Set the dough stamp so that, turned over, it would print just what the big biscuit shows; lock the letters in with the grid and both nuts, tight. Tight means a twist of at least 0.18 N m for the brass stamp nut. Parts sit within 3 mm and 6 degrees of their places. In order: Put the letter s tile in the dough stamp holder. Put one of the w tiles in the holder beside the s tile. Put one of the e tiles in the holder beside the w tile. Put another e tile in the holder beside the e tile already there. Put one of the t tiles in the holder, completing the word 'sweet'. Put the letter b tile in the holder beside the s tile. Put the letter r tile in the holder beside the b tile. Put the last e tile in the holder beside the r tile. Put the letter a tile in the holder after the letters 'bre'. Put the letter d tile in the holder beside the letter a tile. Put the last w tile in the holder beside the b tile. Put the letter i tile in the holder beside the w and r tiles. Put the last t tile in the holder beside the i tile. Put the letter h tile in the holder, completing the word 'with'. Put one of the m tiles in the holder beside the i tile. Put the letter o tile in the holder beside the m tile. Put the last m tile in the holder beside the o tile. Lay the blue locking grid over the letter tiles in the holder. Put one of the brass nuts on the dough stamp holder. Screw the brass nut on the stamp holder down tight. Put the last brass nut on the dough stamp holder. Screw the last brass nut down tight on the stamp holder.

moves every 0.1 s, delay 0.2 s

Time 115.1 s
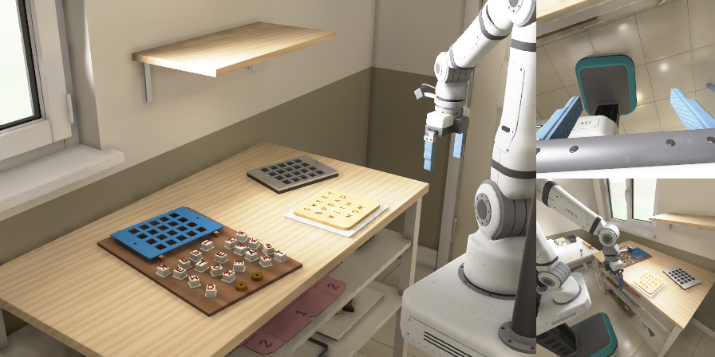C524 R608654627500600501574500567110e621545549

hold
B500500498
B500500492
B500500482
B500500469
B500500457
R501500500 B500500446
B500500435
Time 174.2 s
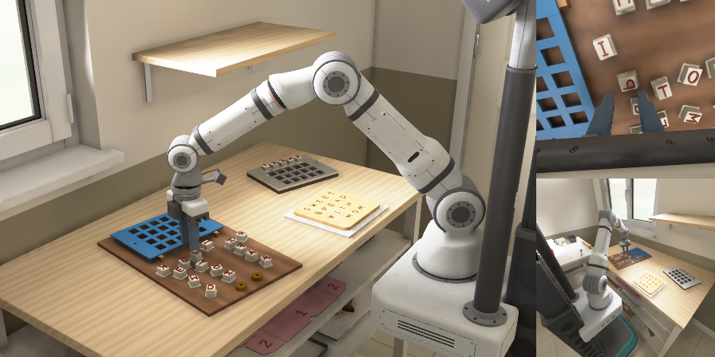C524 R454697596500600501561501421029e537595594

hold
R500501498
R500500500
hold
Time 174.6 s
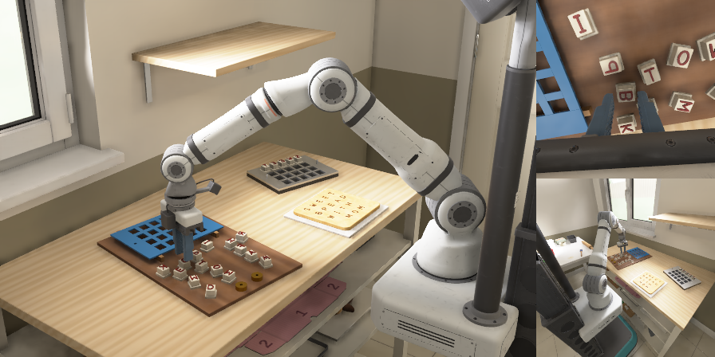C524 R453698592499600500561501421029e536596593

R500501500
R500507500499499500500
R500514499
R500514500
R500511500
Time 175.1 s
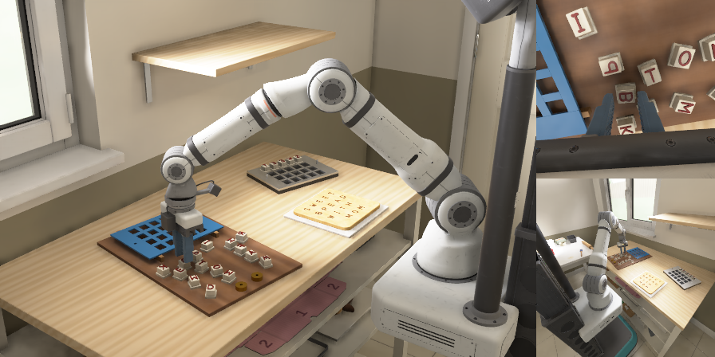C524 R453701591499600499561500421029e534597593

hold
R501502500
hold
hold
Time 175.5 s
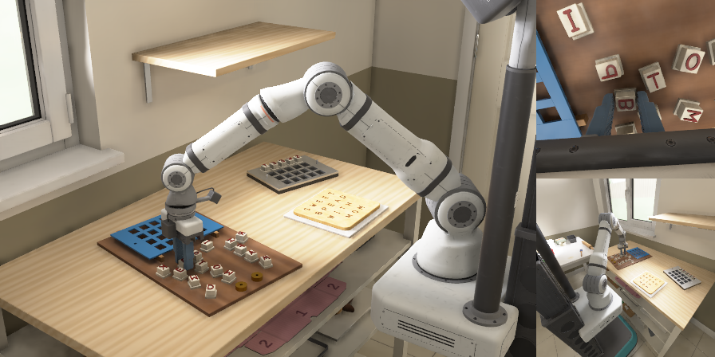C524 R453704591499600499561500421029e533598593

R500500500500500500471
hold
hold
hold
hold
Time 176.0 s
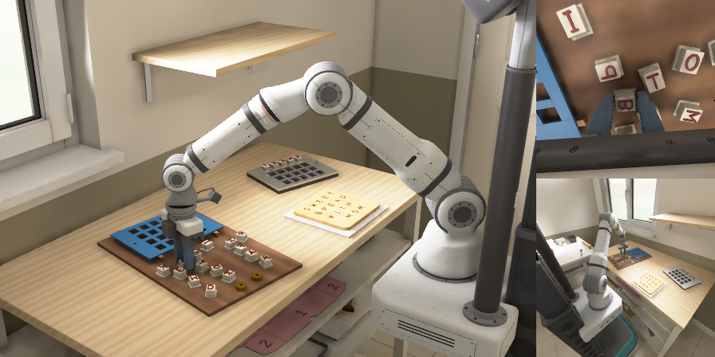C524 R453704591499600499561500421023e534598593

hold
R500498500
R500493500
R500488500
R500483500
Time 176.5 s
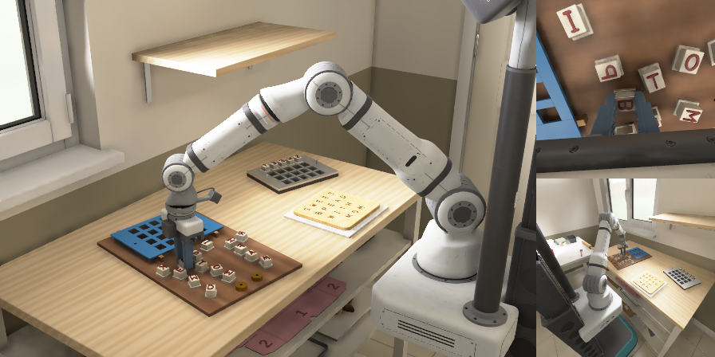C524 R453703591499600499561500421022e534598593

R500481501
R504484509
R510489520
R517491533
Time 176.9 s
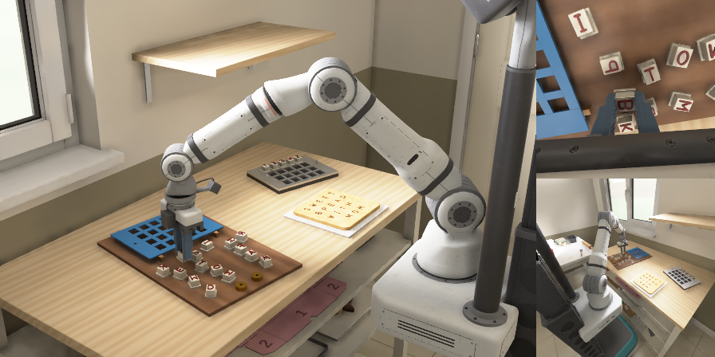C524 R453696592499600499562500421022e537595593

R521490543
R526492552
R528494557
R529496558501501499500
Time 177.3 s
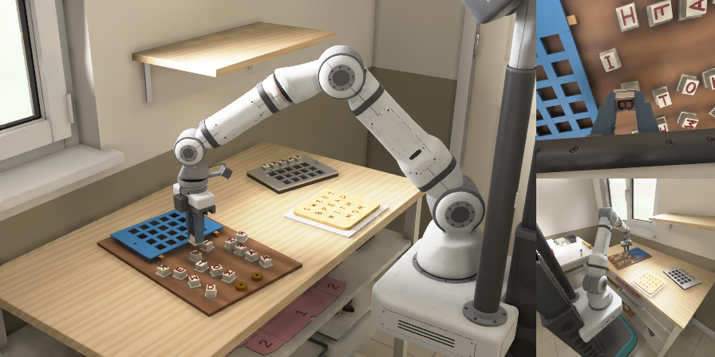C524 R462693609499600499561500421022e543589601

R529497558
R529499558500501500500
R529499559
R530499559
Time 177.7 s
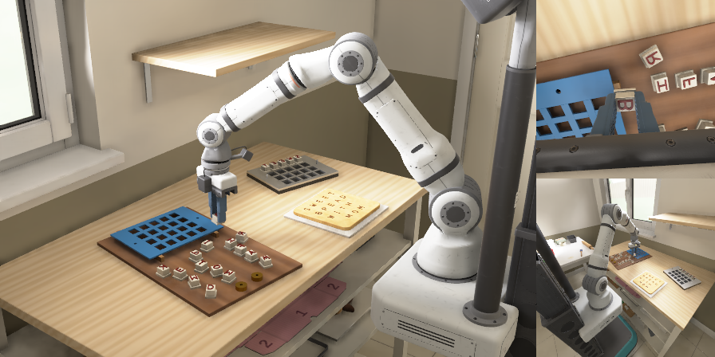C524 R474692633499600499561500420022e550585611

R529500558
R529500558501501499500
R529500559
R529500559
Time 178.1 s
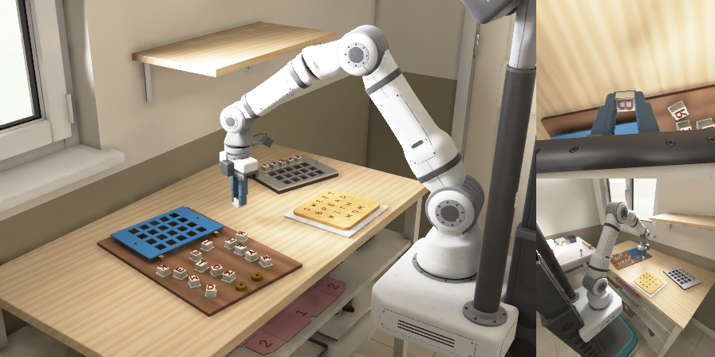C524 R486692657499600499560500420022e556584621

R529500558
R529499558
R529500559501501500500
R529500559
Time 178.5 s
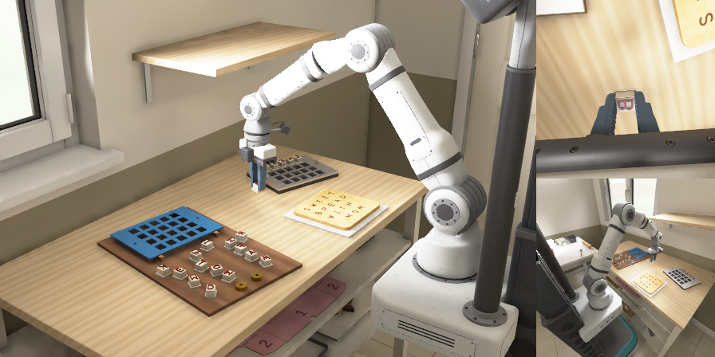C524 R498691681499600500560500420022e561585631

R528500558
R528500558500501500500
R529501559
R529502559
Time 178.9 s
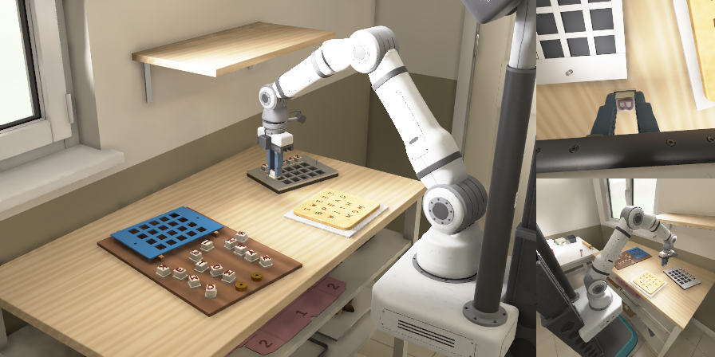C524 R510691704499600500559500419022e565590643

R529502558
R529504558
R528507557501501500500
R524509550
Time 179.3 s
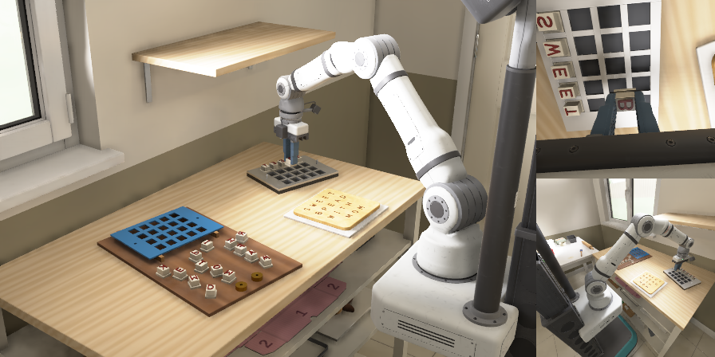C524 R522692728499600500558500419022e568598656

R519509539
R513507526
R508504514
R503501506
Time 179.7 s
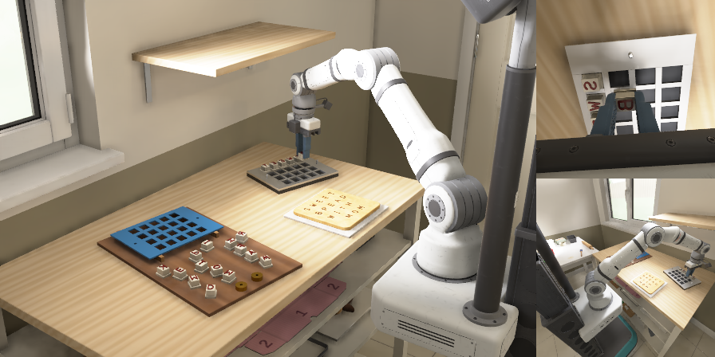C524 R530696745499600500558500418022e571608667

hold
hold
R500500500500500501500
hold
R500500500
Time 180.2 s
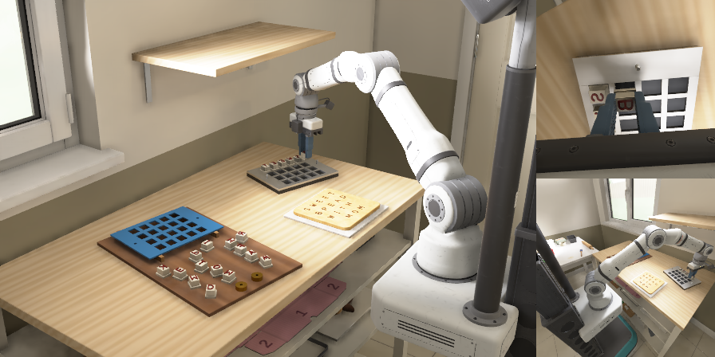C524 R531696747499600501558501418022e571609668

hold
R499506500
R500512500
R500514500
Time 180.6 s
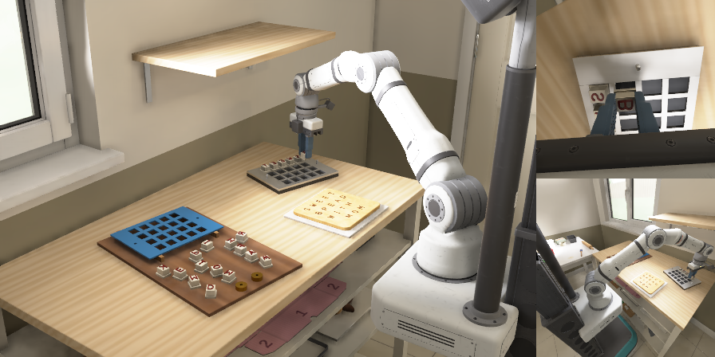C524 R531697747499600501558501418022e571609668

R500511500
R500509499
R500507499
hold
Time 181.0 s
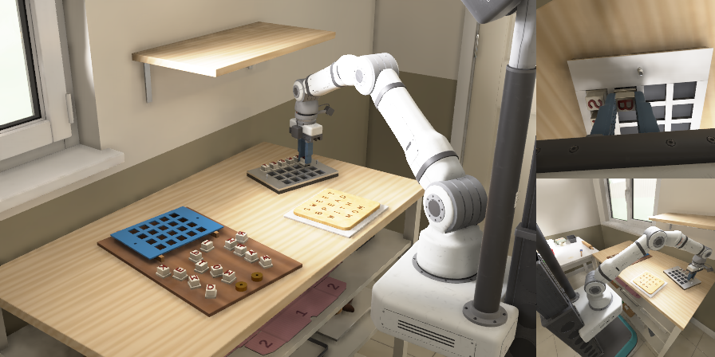C524 R531702747499600501558501418022e571610669

R500503500
hold
hold
R500500500500500500510
R500500500500500500507
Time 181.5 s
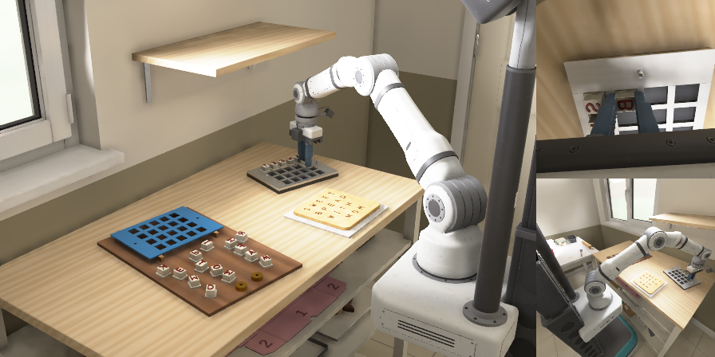C524 R531703747499600501558501418022e571611669

hold
hold
R500494500
R500485500
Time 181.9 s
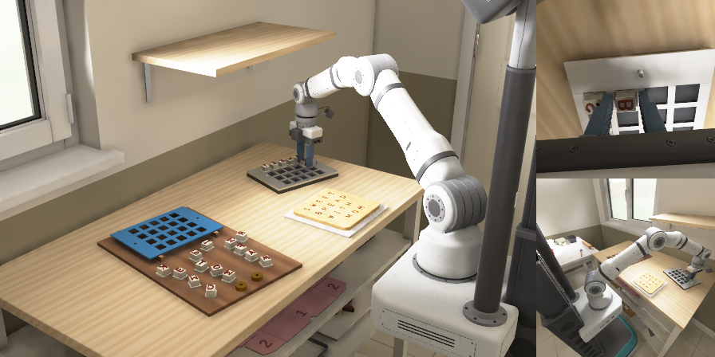C524 R531703747499600500558501418032e571611669

R498480495500499500500
R495484486500498500500
R490488473500497500500
R486489461500496500500
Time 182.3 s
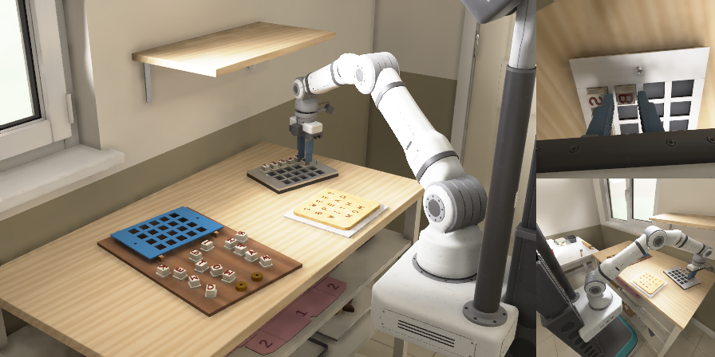C524 R531698746499600500558501419029e571607667

R483490450500494500500
R480493444500493500500
R478496441500493500500
R478497440500493500500
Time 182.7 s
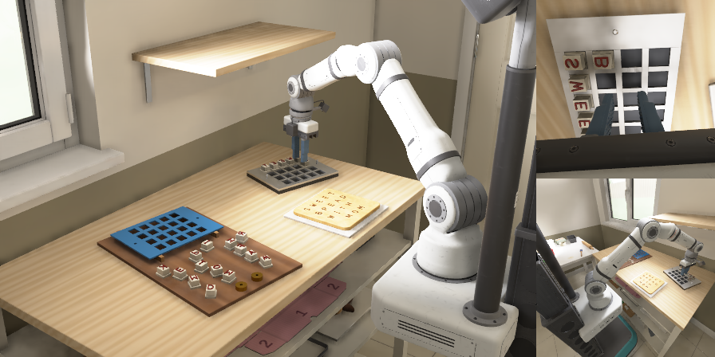C524 R524694729499600501564501423029e569596655

R478498439499493500500
R478499440499493500500
R478500440499493500500
R478500440500493500500
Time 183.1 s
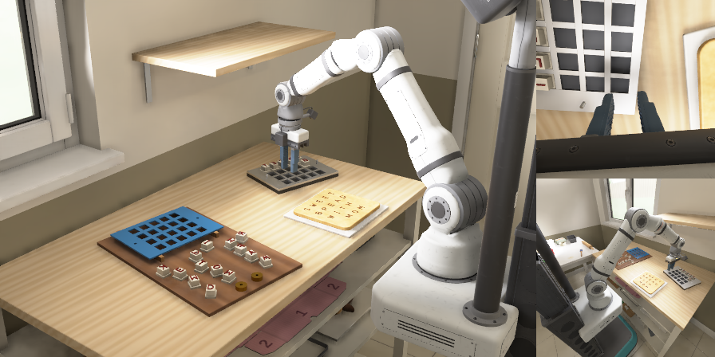C524 R515693704499600501571501430029e567587641

R479499440500493500500
R478499440500493500500
R478500440499493500500
R478500440499493500500
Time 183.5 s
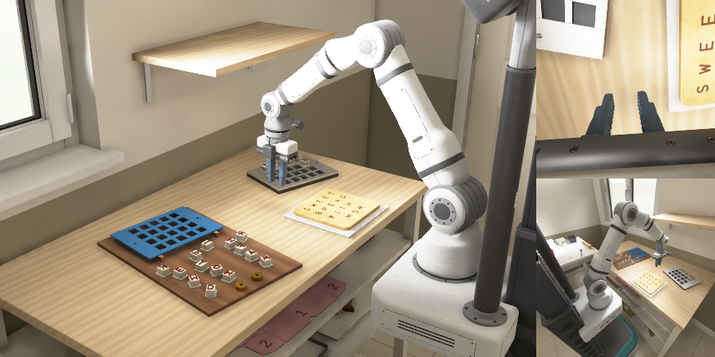C524 R506693680499600501578502437029e565582628

R479500441499493500500
R478500441500493500500
R478502440500493500500
R478505440499493500500
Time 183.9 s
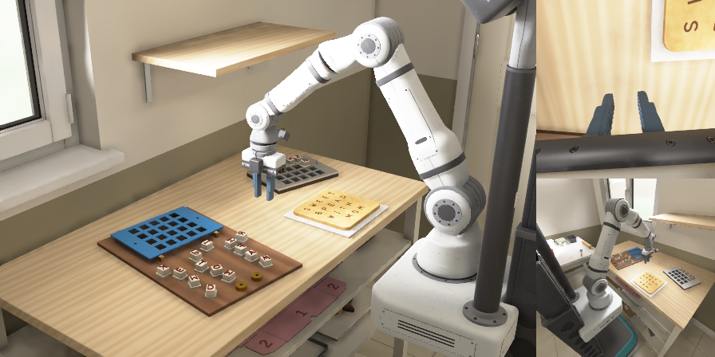C524 R497693656499600501584501445029e562579618

R480507445499493500500
R483510454500494500500
R488510467500496500500
R493507480
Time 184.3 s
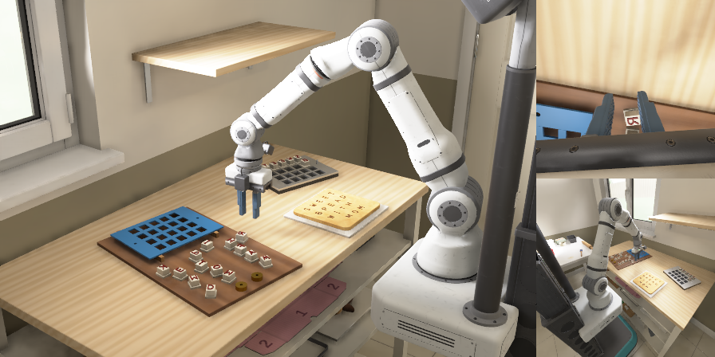C524 R488695632499600501589501454029e557580609

R496503491499499501500
hold
hold
hold
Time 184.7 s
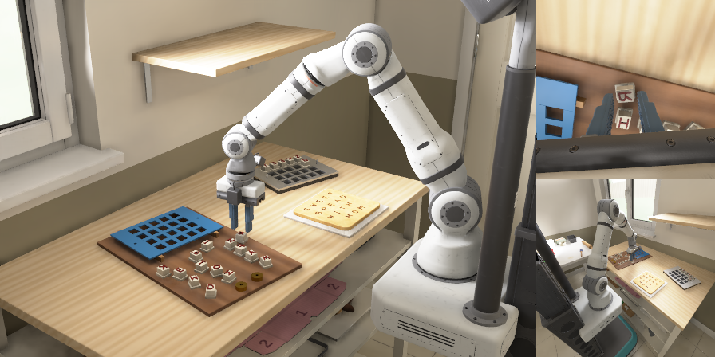C524 R485698625499600500590501456029e556581607

hold
R500507500
R500514500
R500516500
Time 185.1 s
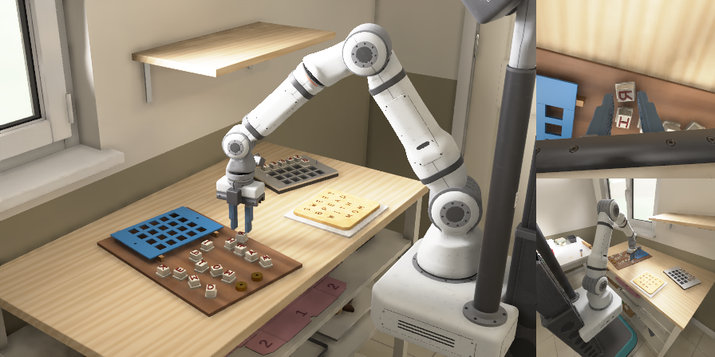C524 R485699625499600500590501456029e555581607

R500511500
R500505500
R500502500
hold
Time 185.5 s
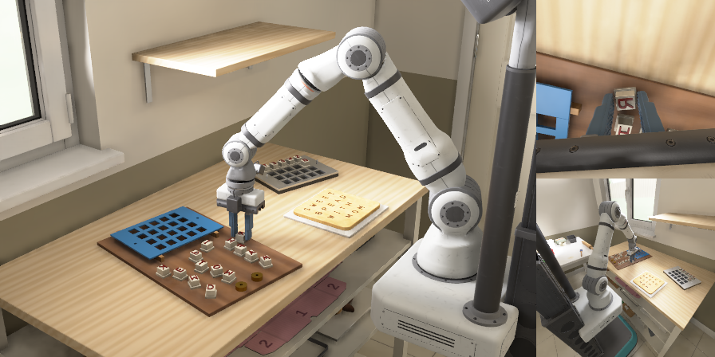C524 R485704625499600500590501456029e552583608

hold
R500500500500500500471
hold
hold
hold
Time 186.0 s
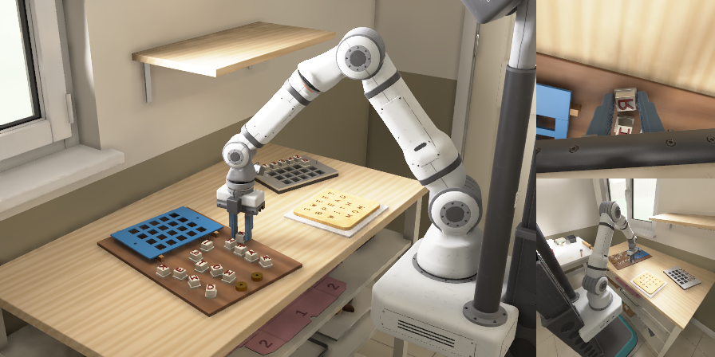C524 R485704625499600500590501456023e552583608

hold
hold
R500496500
R500491500
R500485500
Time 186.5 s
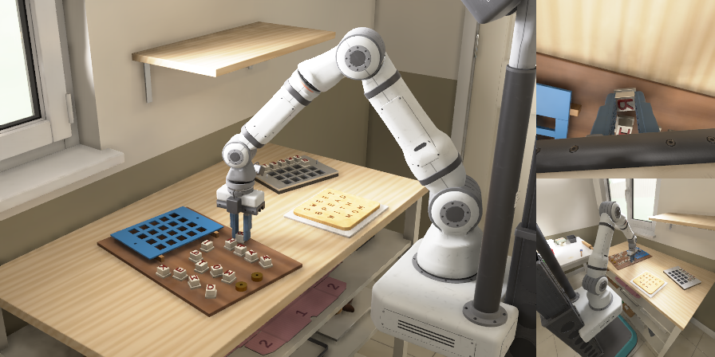C524 R485704625499600500590501456022e553583608

R500481500
R502481505500501500500
R505485515500502500500
R510488529499504500500
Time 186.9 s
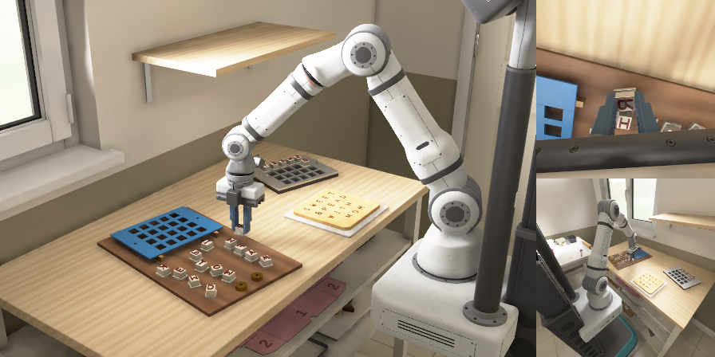C524 R485697625499600500590501456022e556580607

R514489542500505500500
R517491552500506499500
R519494559500507499500
R521497563500508500500
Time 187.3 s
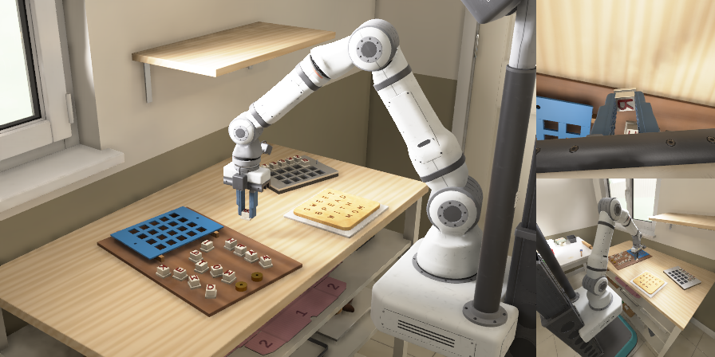C524 R490692641499600500587501450022e561579613

R522498564501508500500
R521499564501508500500
R521500564501508499500
R521500564501508500500
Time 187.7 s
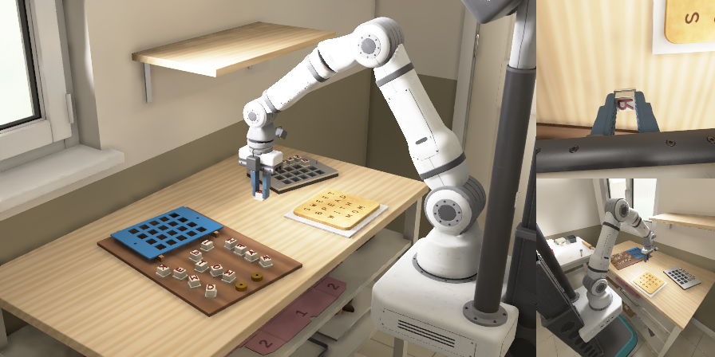C524 R499691667499600500581501441022e563581624

R521500564501508500500
R521500564500508500500
R521500564500508500500
R521500564501508500500
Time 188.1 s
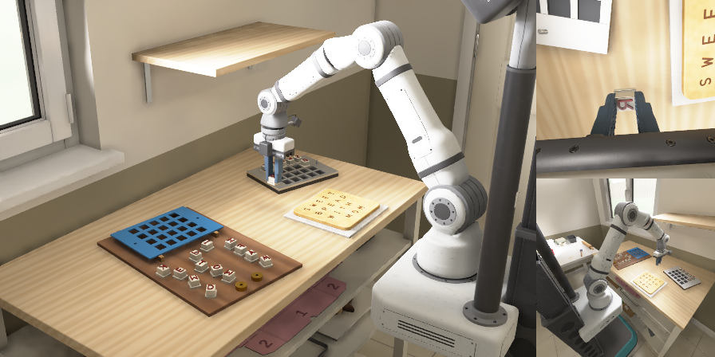C524 R508691693499600500573501432022e565585637

R521500564501507500500
R520502564501507499500
R521505564501508500500
R519508558501508500500
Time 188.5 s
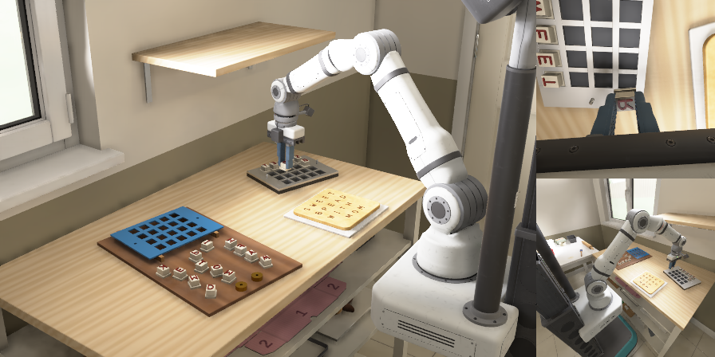C524 R517692719499600500566501425022e567594651

R517510549500506500500
R511509535500504500500
R507507521501503500500
R503504510
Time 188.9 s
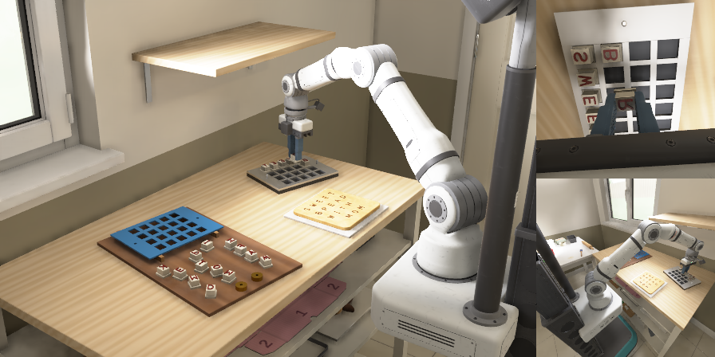C524 R524695739499600500559500419022e568606664

hold
hold
hold
hold
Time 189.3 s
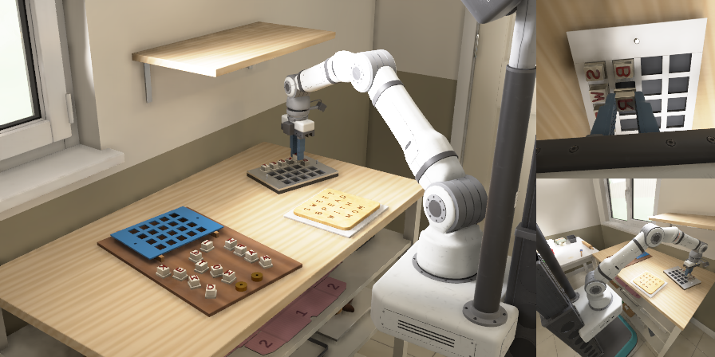C524 R525696742499600501558501418022e568607665

R500507500
R500513500
R500515500
R500511500
R500508499
